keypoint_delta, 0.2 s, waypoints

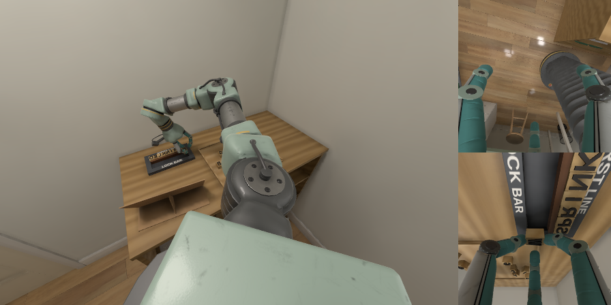R -213 502 571, 30 94 18, -4 -17 98, 28, tips 0 -24 147, 21 13 147, -15 9 145. L -426 327 -130, 0 100 0, 27 0 96, 142, tips 0 82 147, 71 -41 147, -71 -41 147. Base. Head -74 43. Camera 1416, 0 68 73, 100 0 0

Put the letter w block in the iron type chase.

R503525496495498522498500493t500504499i496495498m500500500 L500500499499500501499500501 B500500500
